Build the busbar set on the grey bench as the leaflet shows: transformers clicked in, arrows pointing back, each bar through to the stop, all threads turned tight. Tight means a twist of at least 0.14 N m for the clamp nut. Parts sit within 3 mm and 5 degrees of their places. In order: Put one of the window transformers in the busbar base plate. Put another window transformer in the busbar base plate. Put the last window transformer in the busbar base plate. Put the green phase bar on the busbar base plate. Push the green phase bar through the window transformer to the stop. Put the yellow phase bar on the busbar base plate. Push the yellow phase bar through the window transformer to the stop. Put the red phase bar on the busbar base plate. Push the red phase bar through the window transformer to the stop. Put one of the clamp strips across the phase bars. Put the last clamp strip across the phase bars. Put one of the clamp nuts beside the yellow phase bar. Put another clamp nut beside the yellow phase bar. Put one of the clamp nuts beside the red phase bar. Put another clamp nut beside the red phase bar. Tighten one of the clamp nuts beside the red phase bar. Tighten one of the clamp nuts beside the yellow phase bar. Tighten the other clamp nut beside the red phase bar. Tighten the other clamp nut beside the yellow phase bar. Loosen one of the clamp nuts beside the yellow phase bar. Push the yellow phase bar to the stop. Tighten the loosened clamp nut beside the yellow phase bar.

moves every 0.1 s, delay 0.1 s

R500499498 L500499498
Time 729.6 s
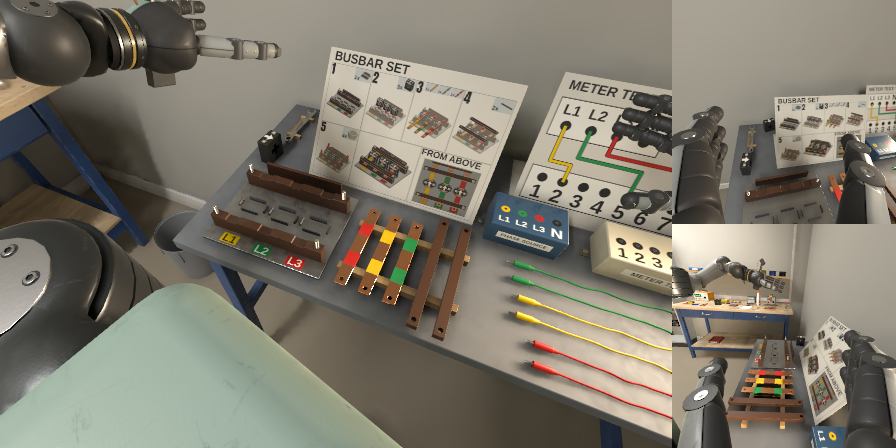C551 R588565332409507542541486590126t500425645i523574647m500574647r477574647e627571229 L459551384554529579582501443126t500576645i523426647m500426647r477426647e366553279 E537551

B501501503
B505504511
B511508523
B516513534
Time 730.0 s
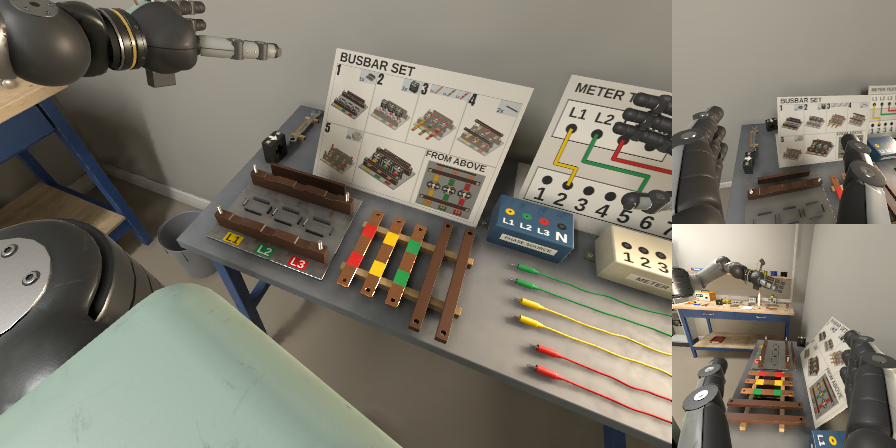C551 R588565333410507542541486590126t500425645i523574647m500574647r477574647e626571231 L459551384554529579582501443126t500576645i523426647m500426647r477426647e365553281 E537551

B521517544
B525521554
B528524562
B530526568
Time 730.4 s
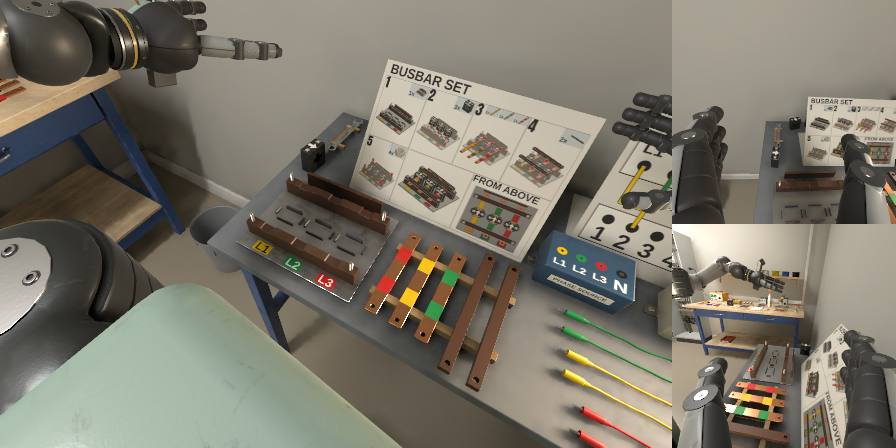C551 R588565333409507542541486590126t500425645i523574647m500574647r477574647e626571224 L459552384554529579582501443126t500576645i523426647m500426647r477426647e367552281 E537551

B533528573
R498499499 B535530577
B535531579
B535531579
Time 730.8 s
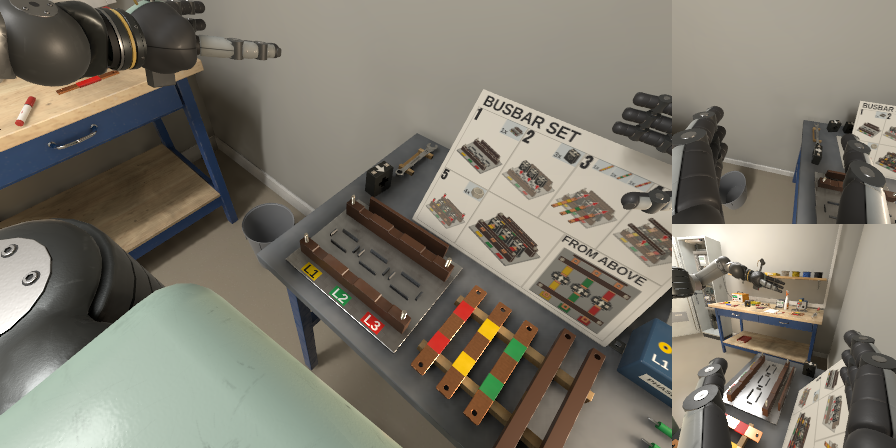C551 R588565332409507542541486590126t500425645i523574647m500574647r477574647e626571223 L459551384554529579582501443126t500576645i523426647m500426647r477426647e367553280 E537551

B535530577
B533529574
B530526568
B528524562
